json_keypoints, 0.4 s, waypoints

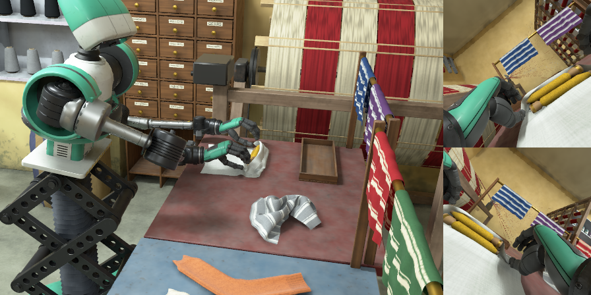R 528 129 839, 83 4 -56, 56 2 83, 22, tips 15 28 124, 21 66 125, 4 65 125, -13 65 122, -28 68 109. L 554 336 841, 81 -17 -56, -55 11 -83, 22, tips 15 -28 124, 21 -65 126, 4 -65 126, -13 -66 122, -27 -68 109. Base. Camera 563 -1357 1513, -7 92 -39, 100 9 3
{"right": {"points": [428.4, 124.6, 906.1, 516.0, 128.5, 821.6, 539.6, 129.3, 856.6], "thumb": [14.7, 28.3, 124.0], "index": [20.9, 65.6, 125.1], "middle": [4.3, 65.4, 125.3], "ring": [-12.7, 65.4, 121.5], "little": [-28.0, 68.2, 109.1]}, "left": {"points": [456.5, 355.8, 908.5, 542.2, 338.3, 823.8, 565.1, 333.5, 858.2], "thumb": [14.9, -28.3, 124.2], "index": [21.3, -64.8, 125.7], "middle": [3.5, -65.0, 125.6], "ring": [-12.5, -65.8, 121.6], "little": [-27.2, -67.9, 109.4]}, "base": [0.0, 0.0, 0.000]}

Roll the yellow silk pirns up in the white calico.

{"right": {"points": [427.6, 123.9, 910.3, 510.1, 127.4, 818.9, 541.7, 129.0, 864.1], "thumb": [14.7, 20.2, 124.0], "index": [20.9, 73.2, 125.1], "middle": [4.3, 73.4, 125.3], "ring": [-12.7, 73.6, 121.6], "little": [-27.4, 75.8, 109.1]}, "left": {"points": [456.2, 355.9, 913.6, 536.9, 339.4, 822.5, 566.8, 333.2, 865.2], "thumb": [14.9, -21.2, 124.2], "index": [21.3, -72.3, 125.8], "middle": [3.5, -72.5, 125.7], "ring": [-12.5, -73.0, 121.7], "little": [-27.2, -74.9, 109.4]}, "base": [0.1, -0.1, 0.000]}
